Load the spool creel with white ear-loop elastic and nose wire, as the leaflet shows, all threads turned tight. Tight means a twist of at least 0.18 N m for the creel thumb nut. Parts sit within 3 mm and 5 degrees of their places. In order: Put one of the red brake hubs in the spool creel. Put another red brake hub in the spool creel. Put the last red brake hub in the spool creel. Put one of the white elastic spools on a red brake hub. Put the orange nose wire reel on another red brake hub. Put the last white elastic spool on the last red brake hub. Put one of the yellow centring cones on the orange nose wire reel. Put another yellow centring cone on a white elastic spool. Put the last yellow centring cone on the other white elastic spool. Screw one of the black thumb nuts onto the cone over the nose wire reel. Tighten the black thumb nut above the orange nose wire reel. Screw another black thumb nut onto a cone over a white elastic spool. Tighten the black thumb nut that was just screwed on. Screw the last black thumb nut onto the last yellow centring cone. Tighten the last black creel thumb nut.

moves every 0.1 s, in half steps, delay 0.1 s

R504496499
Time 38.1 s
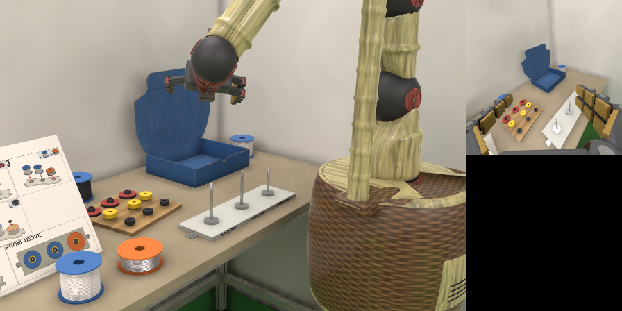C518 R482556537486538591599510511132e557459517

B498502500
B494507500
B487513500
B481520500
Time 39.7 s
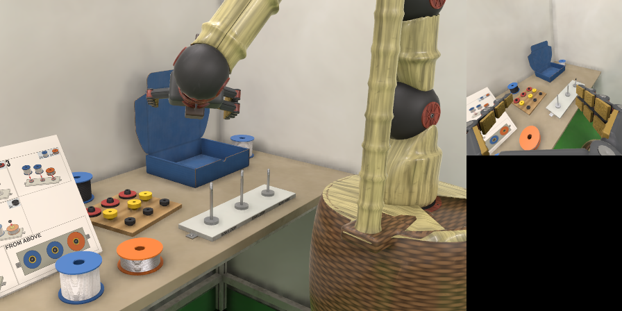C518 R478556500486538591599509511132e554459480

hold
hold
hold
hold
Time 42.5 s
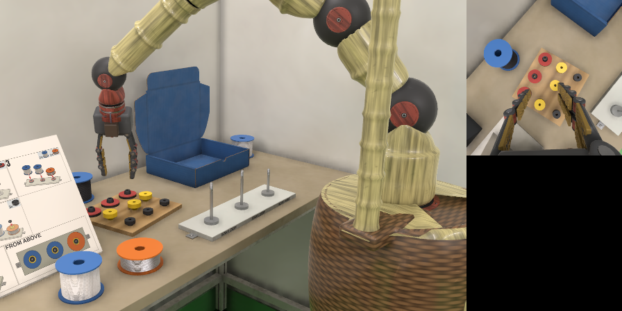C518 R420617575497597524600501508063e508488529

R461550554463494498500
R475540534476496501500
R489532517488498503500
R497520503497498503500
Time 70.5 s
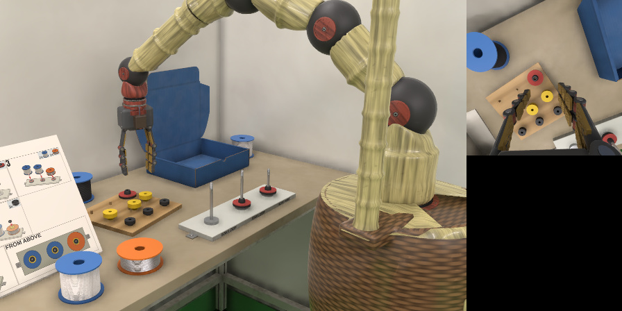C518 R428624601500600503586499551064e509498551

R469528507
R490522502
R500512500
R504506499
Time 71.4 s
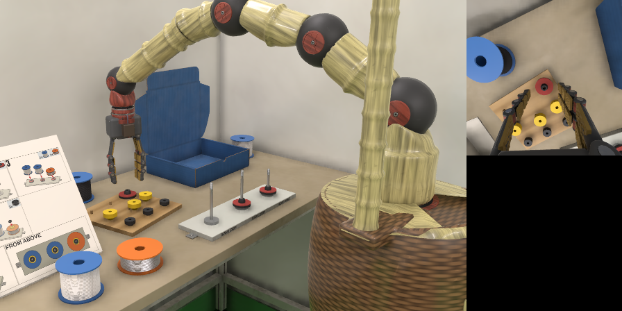C518 R421630602500600500585500552064e502511555

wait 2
R504508499
R504522499
R504536499
R504540499
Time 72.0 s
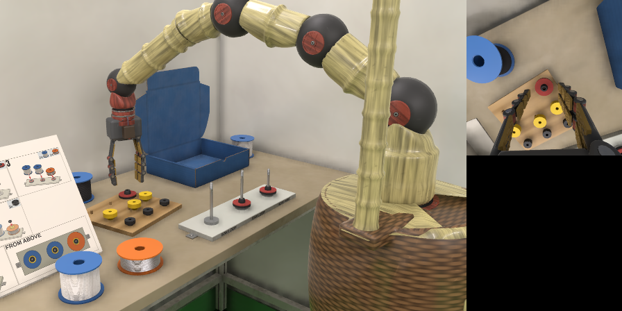C518 R421633602500600500585500552064e502513555

R504536499
R504528499
R502512500
R504502499
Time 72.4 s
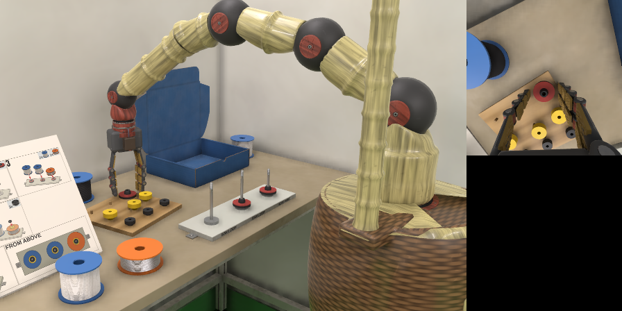C518 R421641602500600500585500553064e500517556

hold
R504496499500502500475
hold
hold
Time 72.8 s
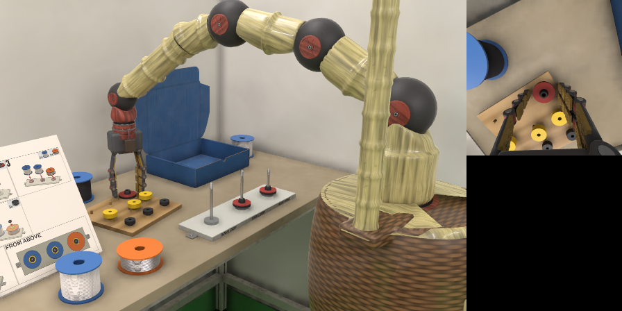C518 R421641602500600500585500552064e500518556

hold
hold
hold
hold
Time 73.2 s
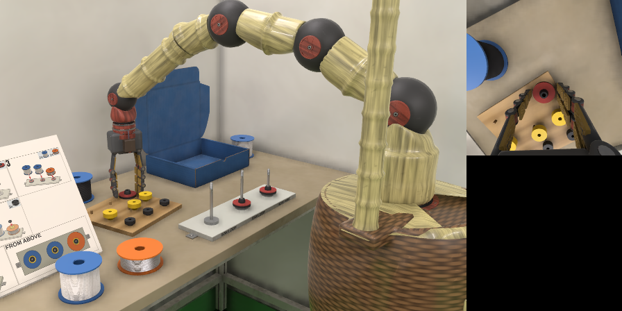C518 R421641602500600500586500552055e500518556

hold
hold
hold
hold
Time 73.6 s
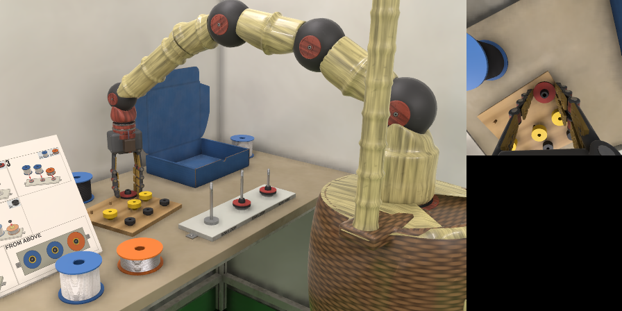C518 R421641602500600500586500552050e500518556

hold
R504482499
R504466499
R505442497
R512424491
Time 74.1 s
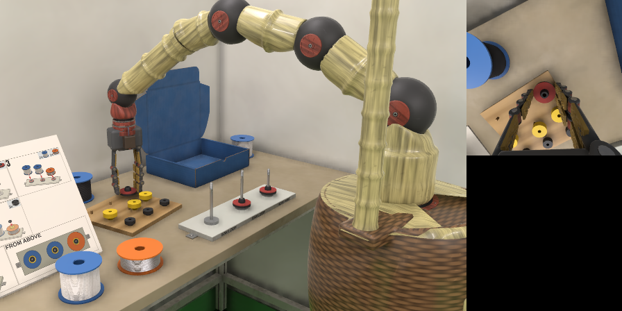C518 R421638602500600500586500552050e501516556

R530414479503498503500
R548414467507498505500
R569426450512500508500
R581444441516500507500
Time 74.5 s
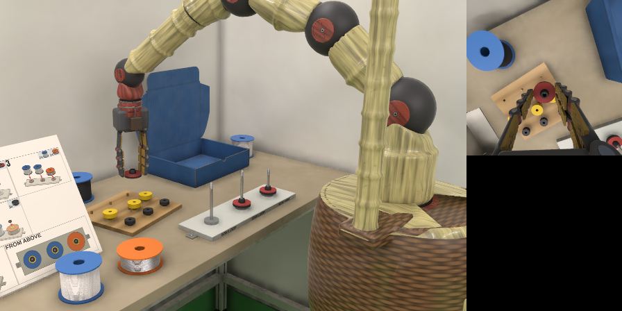C518 R428622597497600504585501552050e508500551

R589460438518500508500
R586464436518500508500
R588466436516500509500
R588466436513498505500
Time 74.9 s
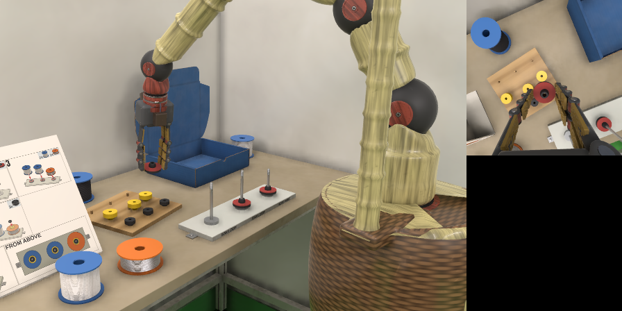C518 R445614585489598517585501553050e523479538

R590466435502498500500
R588464436492498493500
R588466434483498489500
R589468431481498488500
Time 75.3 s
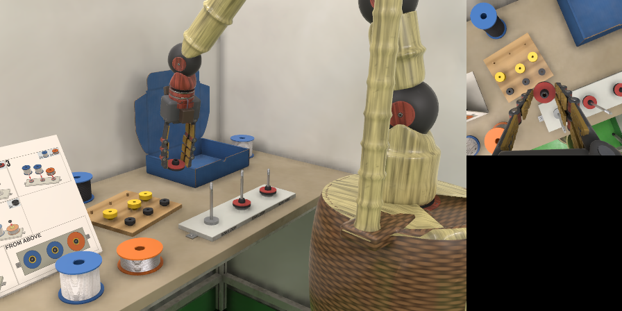C518 R463607572488598518584500554050e537466528

R589472431479498486500
R589476431479498486500
R581484439483498487500
R571494448486496491500
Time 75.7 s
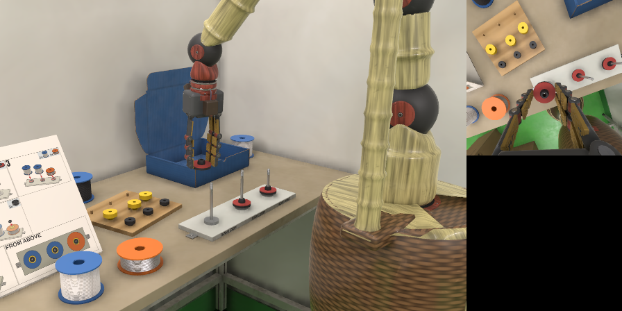C518 R481603558496600505584500555050e549459523

R548508465
R528518480
R512518491498500498500
R505512497
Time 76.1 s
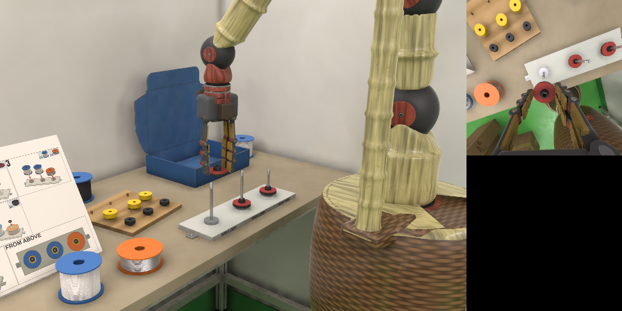C518 R490605552500600500583500556050e553458521

R502504500
hold
hold
hold
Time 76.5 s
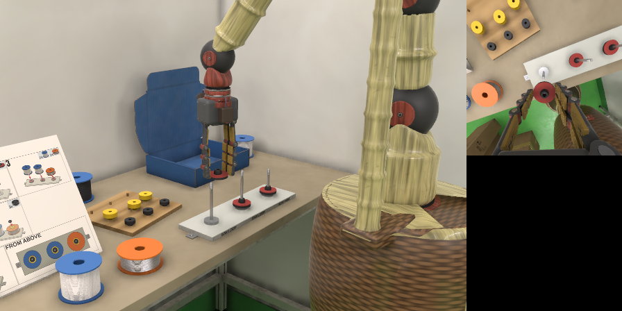C518 R490607552500600500583500556050e552458522

hold
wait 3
R497500507
R493506514
R486510521
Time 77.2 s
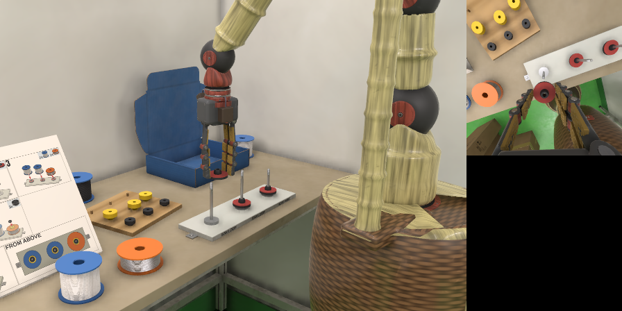C518 R490607552500600500583500556050e552458522

R485514524
R486512521
R493512514
R497508507
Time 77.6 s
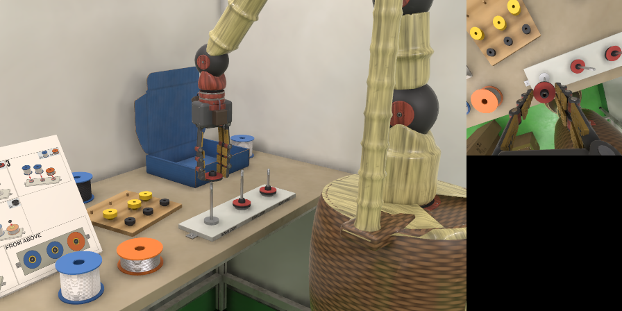C518 R486610556500600500583500556050e547461525

R502508502
R504510499
R504510499
R502510500
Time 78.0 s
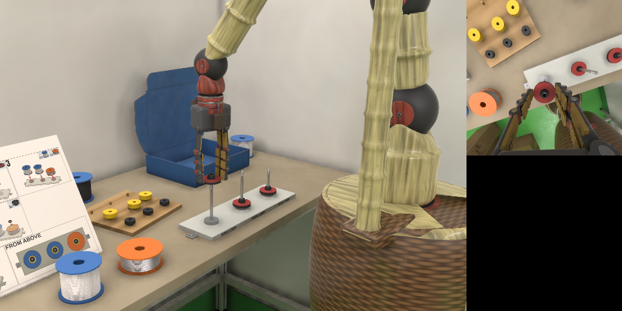C518 R486612557500600500583500556050e546462526

R502508500
R504504499
hold
hold
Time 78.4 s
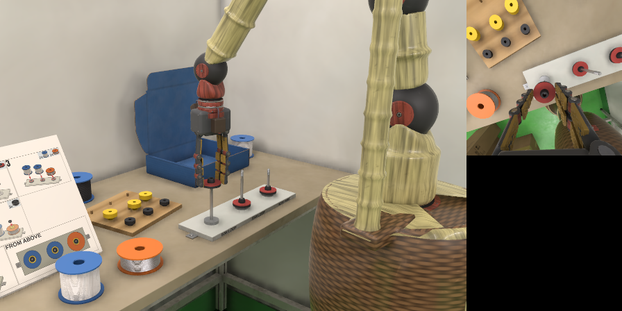C518 R485615557500600500583500556050e544463527

hold
R502508500
R502520502
R504540499
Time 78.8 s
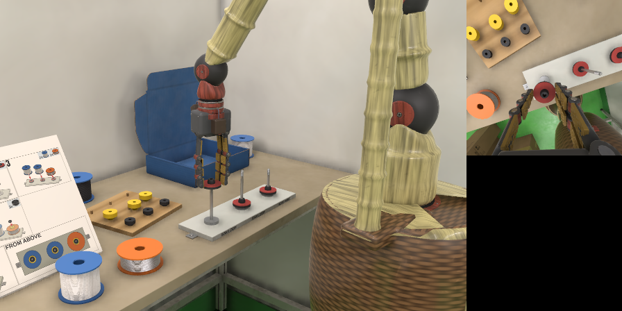C518 R486616557500600500583500556050e544464527

R502554500
R504566499
R502570500
R502562500
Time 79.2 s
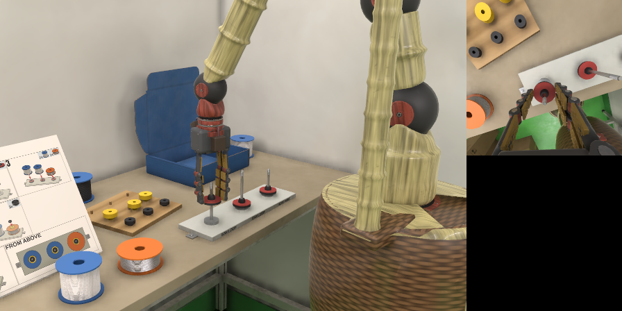C518 R486628557500600500583500556050e537469531

R504548499
R504530499
R504518499
R502508500
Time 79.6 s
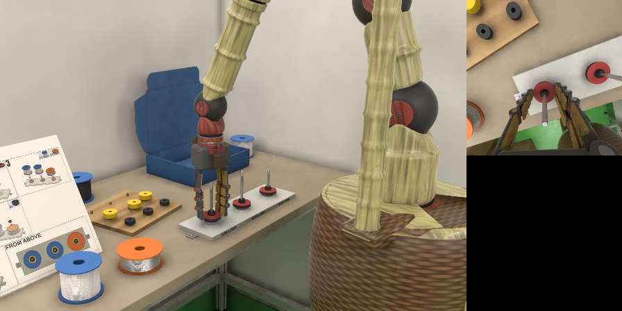C518 R486638557500600500583500556050e531476534

R502502502500500500514
hold
hold
R502496500
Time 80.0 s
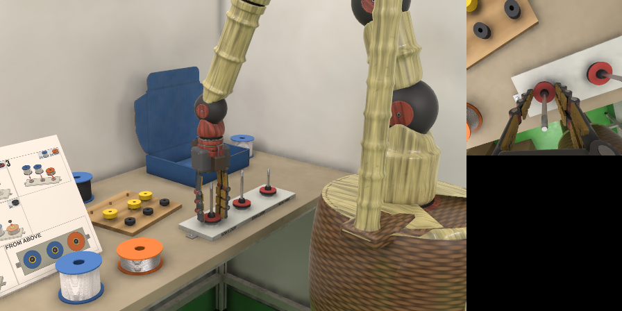C518 R486639557500600500583500556050e530477535

hold
hold
hold
hold
R502482500
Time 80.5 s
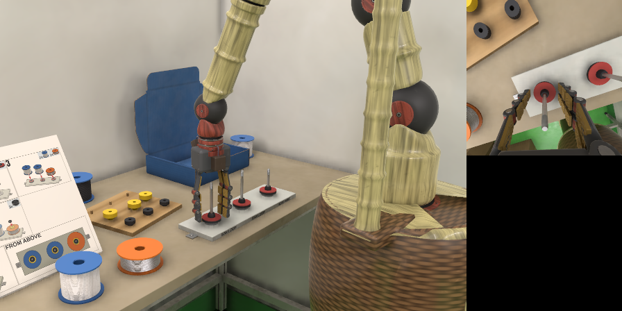C518 R486639557500600500583500556064e530477535

R502464500
R502438500
R504420499
R503400505
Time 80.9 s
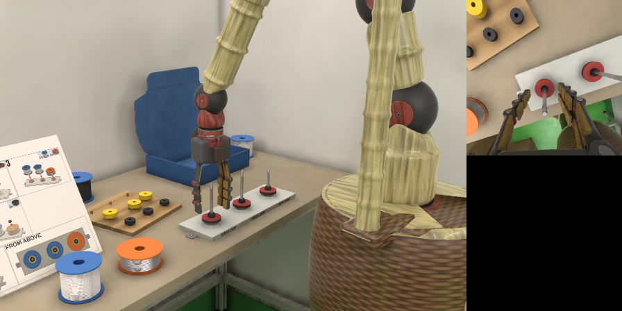C518 R485631557500600500583500556064e533473533

R505390515502504502500
R507400543507510505500
R512420573511516506500
R515452599516522509500
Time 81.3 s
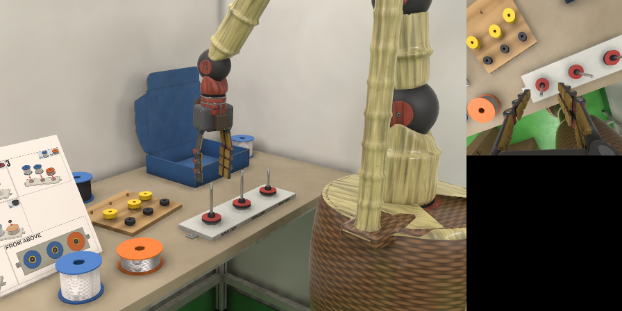C518 R486611563497600504585501553064e547462527

R519478615523524509500
R522496618524524509500
R522498620526524509540
R520500620528522508540
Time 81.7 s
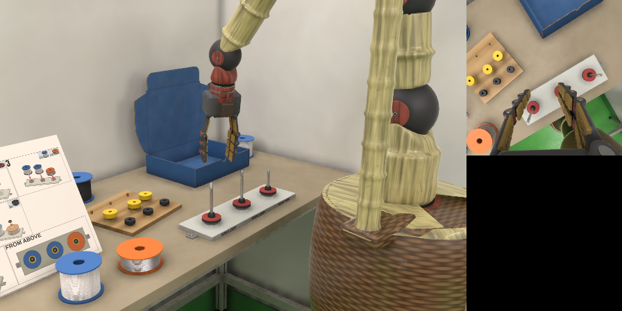C518 R489607586492598518592500538064e552461530

R520502620528522508540
R522504618526520507540
R522504620524520505540
R522504620521518504540
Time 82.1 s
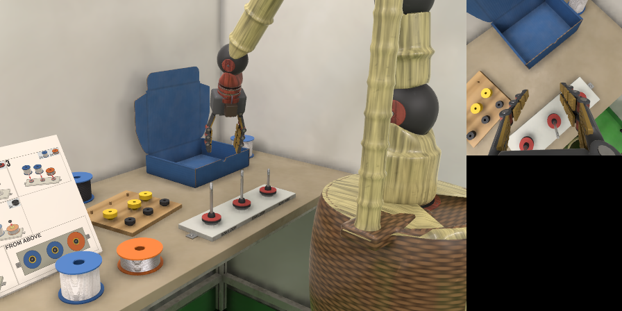C518 R493608610491593535597500525076e552465537

R522506618519518504535
R522506618517516502500
R522504618513516501500
R520504619510514500500
